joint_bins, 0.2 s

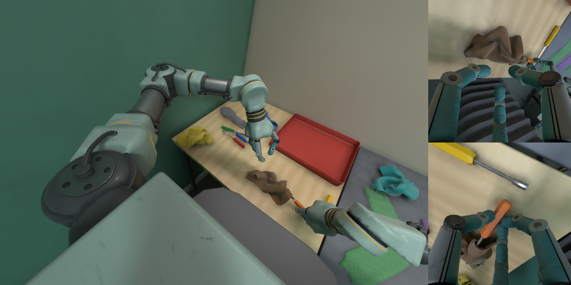R joints 84 38 -114 135 -158 83 95, 396 -122 39, 31 15 -94, -93 23 -27, 10, tips 0 -16 145, 5 10 143, -7 9 143. L joints 85 46 -87 114 -103 79 -1, 441 104 156, -5 -45 -89, 73 -63 28, 32, tips 0 24 146, 21 -12 146, -21 -12 147. Torso joints 369. Base. Camera 85 49 598, 49 41 -77, 64 -77 0

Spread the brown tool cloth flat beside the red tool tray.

128 128 128 128 128 128 128 0 128 128 128 128 128 128 128 128 128 126 121 128 128 127 123 111 58 128 128 128 128 128 128 128 128 128 128 128 128 128
